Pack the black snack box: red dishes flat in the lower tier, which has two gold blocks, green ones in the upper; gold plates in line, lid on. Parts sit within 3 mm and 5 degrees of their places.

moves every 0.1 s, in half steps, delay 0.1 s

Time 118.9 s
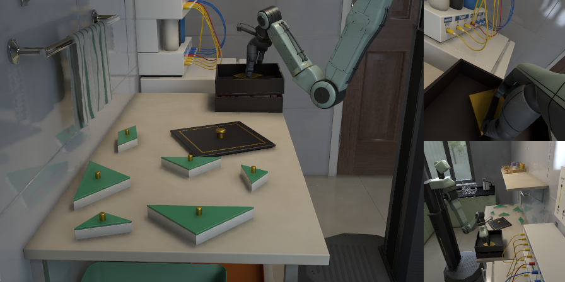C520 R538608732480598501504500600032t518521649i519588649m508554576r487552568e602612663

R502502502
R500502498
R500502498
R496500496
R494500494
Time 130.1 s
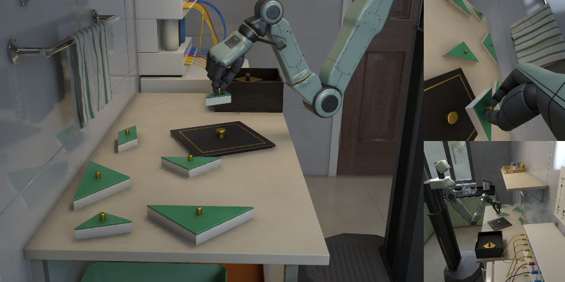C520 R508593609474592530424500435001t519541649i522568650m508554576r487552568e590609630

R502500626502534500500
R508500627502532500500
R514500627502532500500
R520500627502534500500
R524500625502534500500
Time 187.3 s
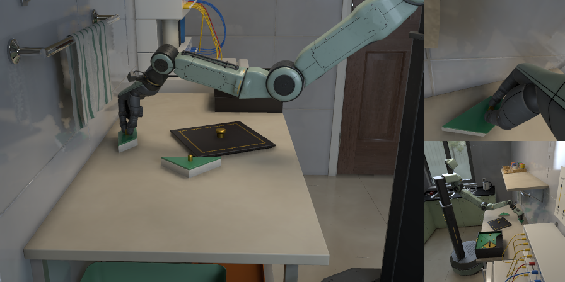C520 R437626610484598486436501577001t520540650i522569651m508552589r487548579e553583582

Rt501509497i502488496m500499496r500500496
Rm500500496
Rt501509497i502490497m500500496r500500497
Rm500500496r500500497
R500498500m500500496r500500497
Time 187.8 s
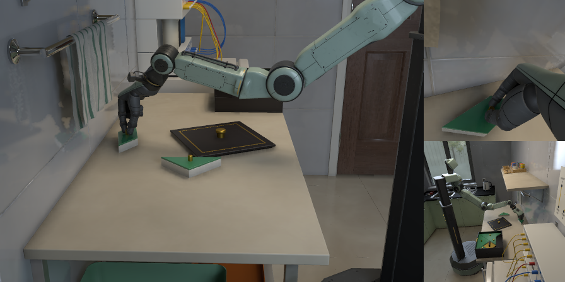C520 R437626610484598486436501577000t520541649i522568651m508552584r487548575e553583582

R502488501m500500496r500501497
R503474502m500500496r500501497
R510448513
R521426529500502500500m500501497r500501497
R540416553500504500500
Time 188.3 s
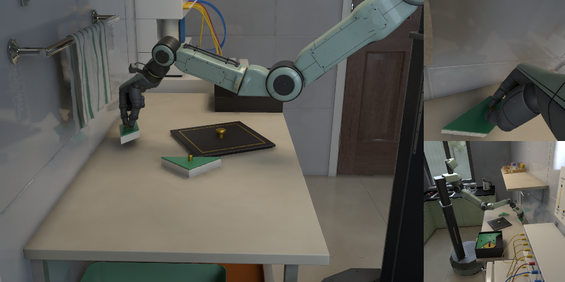C520 R439618612484598486436500577000t520541648i522568651m508552578r487549570e553583583

R557414577500504500500
R569416594500506500500m500501499r500502499
R574422600498506499500
R578442602498506499500
R578462602501506498500
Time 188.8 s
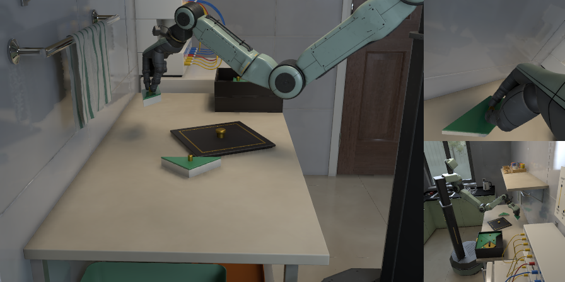C520 R456596635482598487440500580001t520541648i522568651m508554576r487552567e557584593

R578484602501506498500
R576494601498508499500
R576498601498508499500
R576498601501506498500
R576500601501506498500
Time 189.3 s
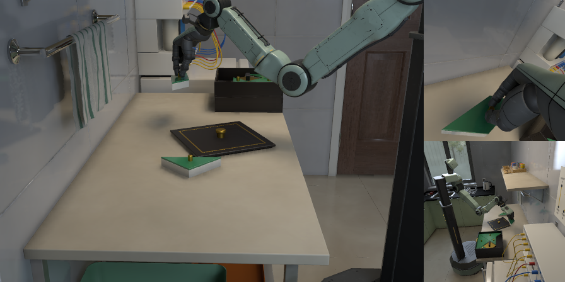C520 R477593664482598488446500584001t520541648i522568651m508554576r487552567e566587607

R576500601501508498500
R576498601501508498500
R576498601500506500500
R576498598500506500500
R576498598502508501500
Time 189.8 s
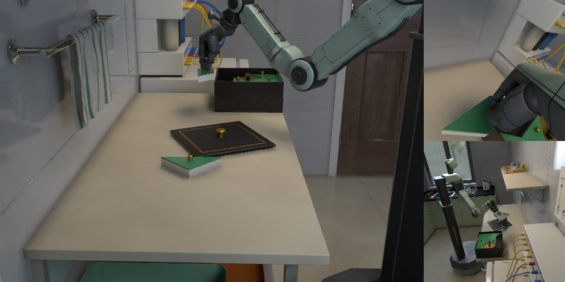C520 R499593692482598489451501587001t520541648i522568651m508554576r487552567e576586621

R571498595503508500500t503509498i501491497
R565498586501506498500
R548500565500504500500
R531504542
R515508519503502500500
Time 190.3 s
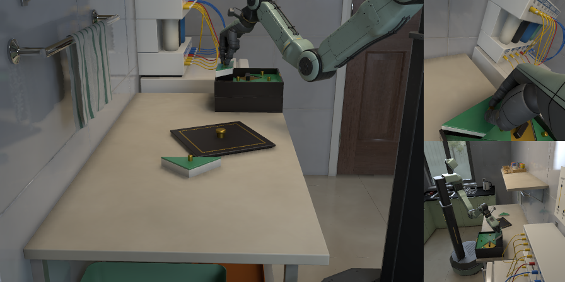C520 R516593715481598490456501590001t521541649i522568651m508554576r487552567e585582633

R505508504
R501504498
hold
hold
R498504499502494501500
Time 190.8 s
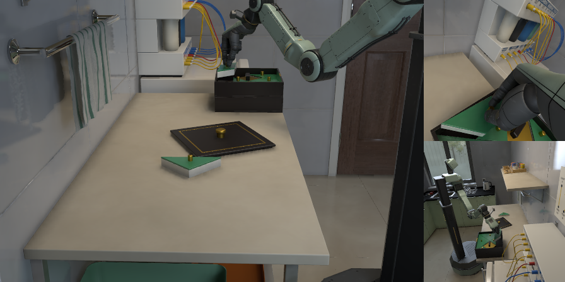C520 R517595716482598491456500590001t521541649i522568651m508554576r487552567e586582633

R497508500503488502500t500509497
R499514502500490503500
R500518500
R494524495
R486528489
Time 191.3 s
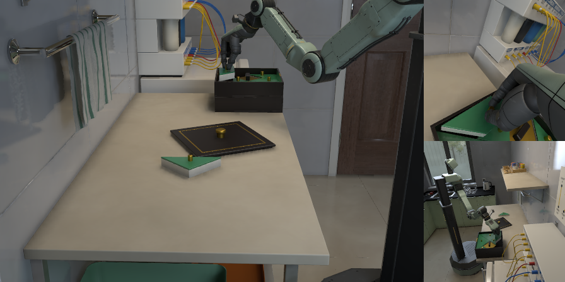C520 R517599716481598491451498587001t520541648i522568651m508554576r487552567e588583633

R489524491
R497518498
R500512500
R500510500
R500506500
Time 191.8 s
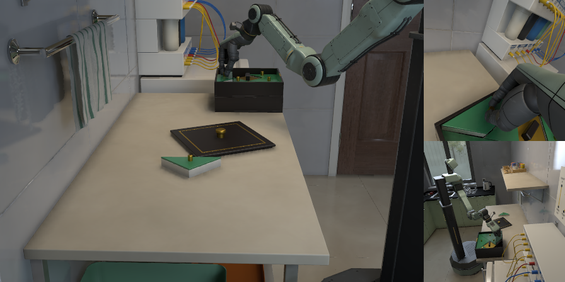C520 R515605715481598491451498587001t520541648i522568651m508554576r487552567e588585631

R501502498
hold
hold
R500498500
hold
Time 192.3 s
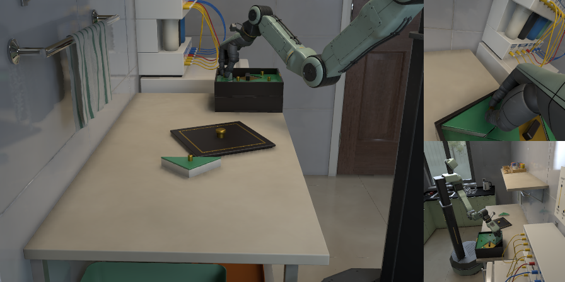C520 R515605715481598491451498587001t520541648i522568651m508554576r487552567e588586630

R500502500
R500510500497502500500
R500518497
R500518497
R502514497
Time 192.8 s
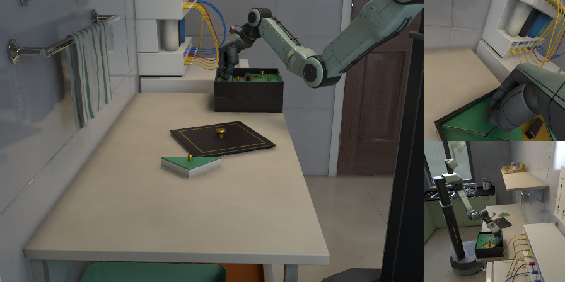C520 R515608715480598490451499587001t520541648i522568651m508554576r487552567e588586630

R501510498
R500504500500502500500
R500500500
R500500500500500500500
hold
hold
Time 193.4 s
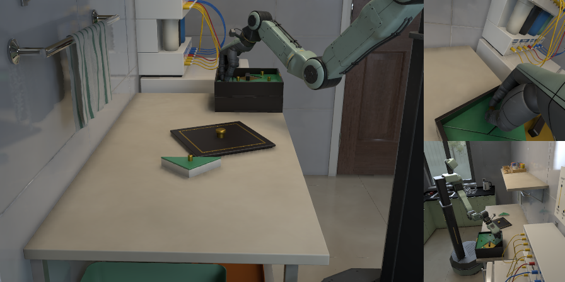C520 R515610714480598490452499588001t520541648i522567651m508554576r487552567e588587629

Rt501505499i501495499
R501502498t499500500i500499500
Rt500499500i500501500
R500500500
R500490500t500499500i500501500
R498478499t500499500i500501500
R499466492500498500500t500495500i499505500m500500501r500500501
R499464482500494500500t500492500i499510499m500500502r500498505
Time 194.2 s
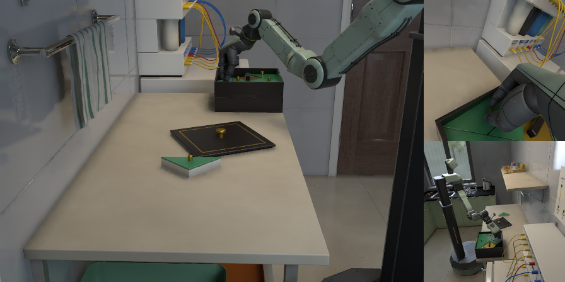C520 R515608714480598490452499588004t520539649i522569651m508554576r487552567e588587630

R493478457500488500500t500490500i498512499m500499508r500499506
R488494427500482500500m500499505r500499506
R481500400498474499500t500497500m500499508r500499506
R479500383498468499500t500501500m499500506r500498505
R478500375498466499500m499500506r500498504
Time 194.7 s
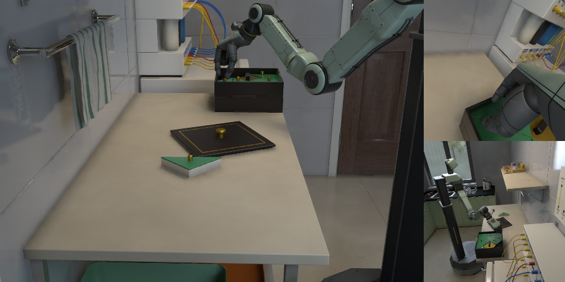C520 R512603699482598488440499580020t520528649i520582650m508553583r487550575e588591624

R478500375498466499500
R478500375498466499500m500500502
R478500375498466499500
R477500372497466500500
R477500372497466500500
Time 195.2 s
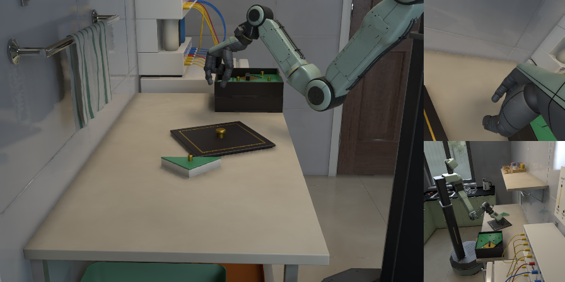C520 R506603664488598484418499557019t520530649i520583650m508552589r487548579e588600610

R479502373498466499500
R478500375498466499500
R476500373497466500500
R477500372497466500500
R477502372498466499500
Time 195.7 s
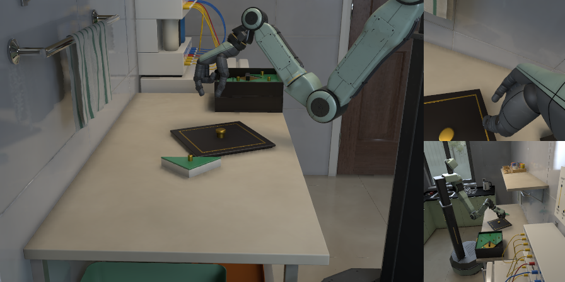C520 R500603629493598480404499529019t520530649i520583650m508552589r487548579e587604598

R477500372498466499500
R476500373498466499500
R476500373497466500500
R477500372499466502500
R477500372500466500500
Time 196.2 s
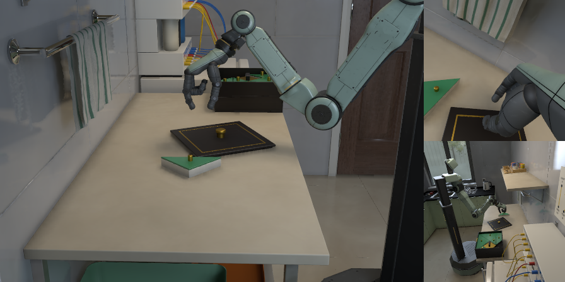C520 R494603593501598479400500497019t520530649i520583650m508552589r487548579e583605587

R477504376498468499500
R479514383497470500500
R483532407499476502500
R488552433499482502500
R494562462497490500500
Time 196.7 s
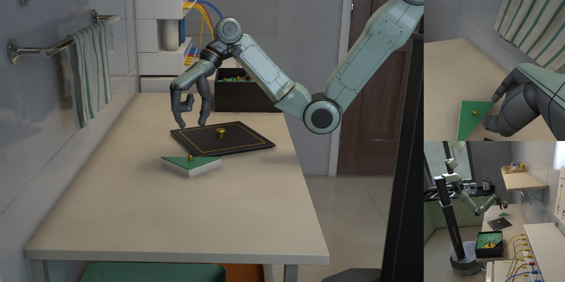C520 R488607562507598481405501468019t520530649i520583650m508552589r487548579e578605576

R497562485497496500500
R500546497
R500526500
R500512503
hold
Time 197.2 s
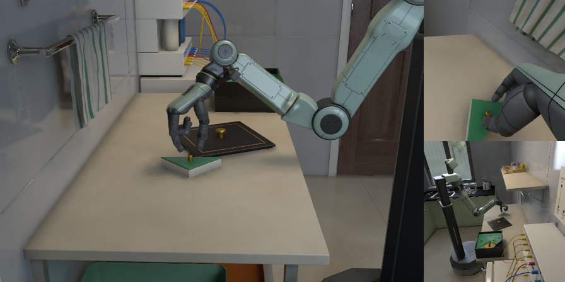C520 R488620556508598480407500463019t520530649i520583650m508552589r487548579e583608574

R500500500
hold
R498502499t500502500i500499500
R498512499t499505500i500496500
R497524500
R499526502t500504500i501495500
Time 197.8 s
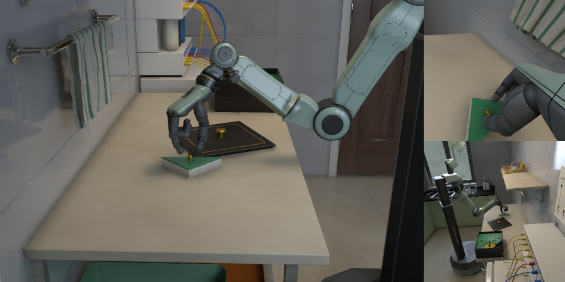C520 R487622556508598480407500464016t520532649i520582650m508552589r487548579e584608573

R500520500502502501500t500504500i500495500
R501512498t500504500
Rt500504500i500495500
R500500500t500504500i501495500
Rt500504500i501495500
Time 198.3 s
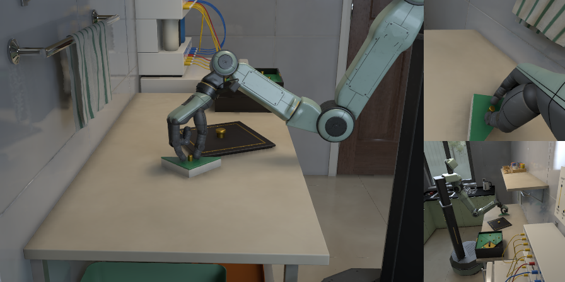C520 R487626556507598481407500464006t519538649i521575650m508552589r487548579e586609573

Rt500502500i501495500
Rt500499500i500495500
Rt500501500i500499500
Rt500506498i500496498m500500499r500500499
Rt501511497i501494497m500500496r500500496
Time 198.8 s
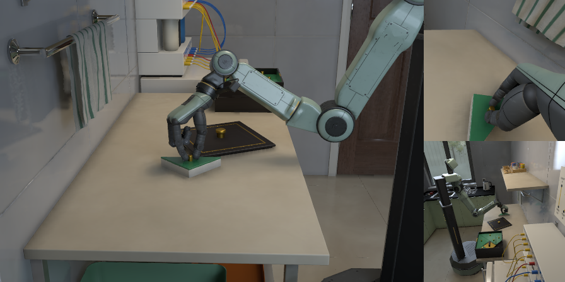C520 R487626556507598481407500464002t519539649i521569651m508552589r487548579e586609573

Ri501493497
Rm500500496r500500496
Ri501492498m500500496r500500497
Rm500500496r500500497
Rm500500496r500501497
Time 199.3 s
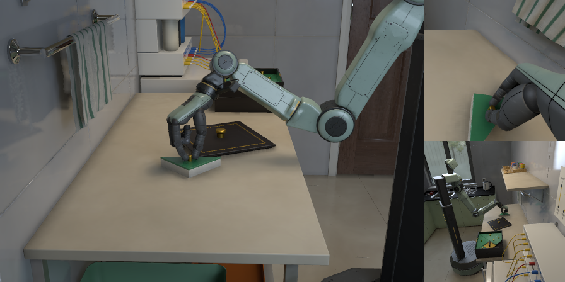C520 R487627556507598481407500464000t520542648i522569650m508553584r487548574e586609573

R500498500
R500490500m500500496r500501497
R500476503
R502450517500506500500m500500497r500501497
R506428535500512500500m500501498
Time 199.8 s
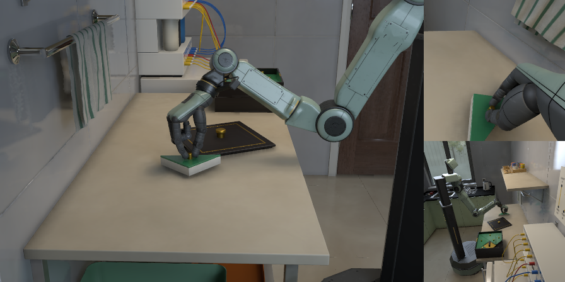C520 R487624556507598481407500464000t519542648i522569650m508553578r487549570e585609573

R514416564500522500500
R518416592498534499500m500501499r500502499
R520416611498542499500
R523420621501544498500
R523440624501546498500
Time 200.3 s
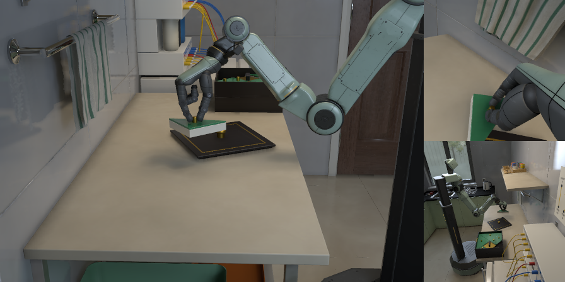C520 R491602576501598479401499490001t519542648i522569650m508554576r487552567e581606580

R523460624501546498500
R523482624501546498500
R523494624501548498500
R523500624501548498500
R523500624501546498500
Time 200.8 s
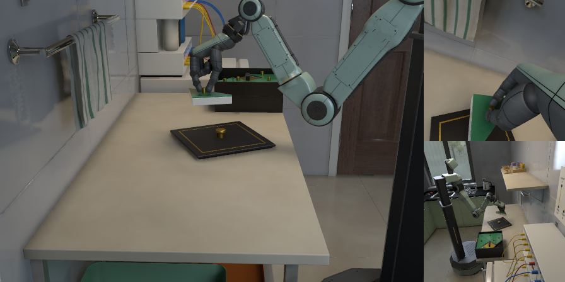C520 R497593611493598480406500533001t519542648i522569650m508554576r487552567e581603592

R525500625501546498500
R524500627503548500500
R522500625503548500500
R522500623501546498500
R522500623503546500500
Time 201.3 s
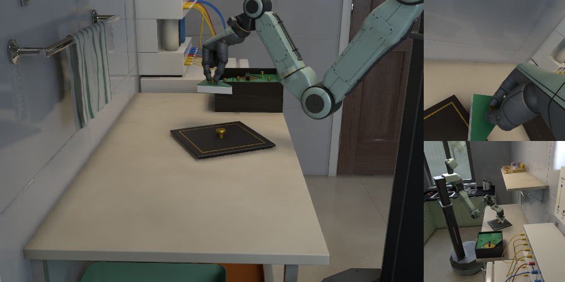C520 R503593642486598484426500568001t519542648i522569650m508554576r487552567e583601601

R523500624503548500500
R523500624503548500500
R523500624503548500500
R523500624503548500500
R522500623503548500500
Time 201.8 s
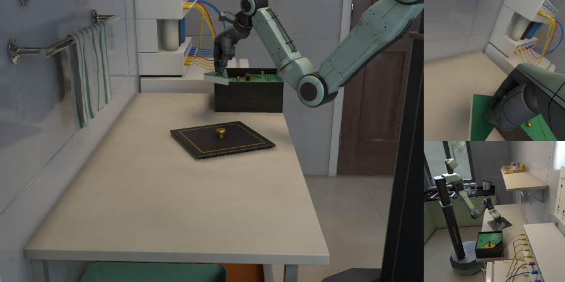C520 R510593679480598492467501594001t519542648i522569650m508554576r487552567e581595613

R522500623503548500500
R522498623503546500500
R523498618503546500500
R520498611503544500500
R518498602503540500500
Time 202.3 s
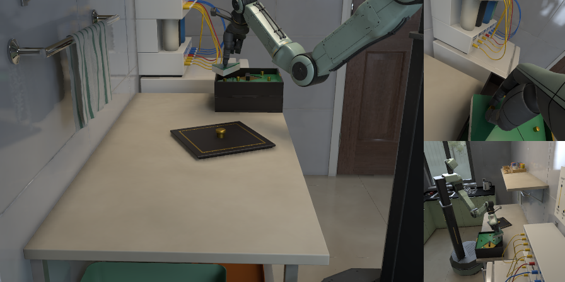C520 R516593713479598501511501599001t519542648i522569650m508554576r487552567e577582627

R516498591503534500500
R516500578503530500500
R511504561503524500500
R507506540503516500500
R504508518503508500500
